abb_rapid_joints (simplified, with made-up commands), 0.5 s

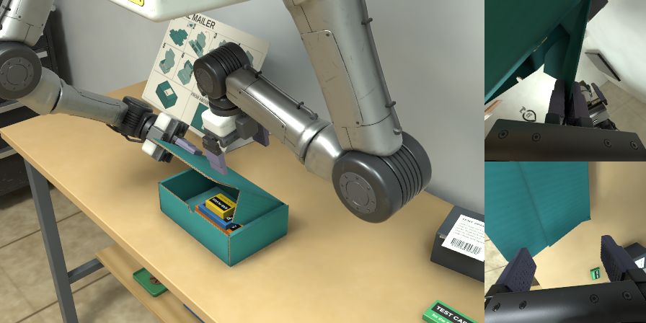R joints 10 29 -92 133 -3 -104 0, 117 -64 231, 21 1 -98, 98 2 21, 92. L joints -39 0 6 96 88 -75 4, 128 112 136, 27 -94 -23, 60 -3 80, 7. Torso joints 691. Base. Camera -448 -766 773, 53 66 -53, 77 -63 0
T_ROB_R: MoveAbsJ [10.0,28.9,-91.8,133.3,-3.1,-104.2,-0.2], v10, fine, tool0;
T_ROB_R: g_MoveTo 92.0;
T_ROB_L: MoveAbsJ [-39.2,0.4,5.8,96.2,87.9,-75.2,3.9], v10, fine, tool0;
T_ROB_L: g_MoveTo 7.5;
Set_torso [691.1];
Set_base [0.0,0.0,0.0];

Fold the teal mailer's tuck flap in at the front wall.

T_ROB_R: MoveAbsJ [9.2,12.4,-92.7,121.0,-3.5,-108.5,0.2], v300, fine, tool0;
T_ROB_L: MoveAbsJ [-39.2,0.1,5.9,95.9,87.8,-74.8,3.3], v10, fine, tool0;
T_ROB_L: g_MoveTo 5.2;
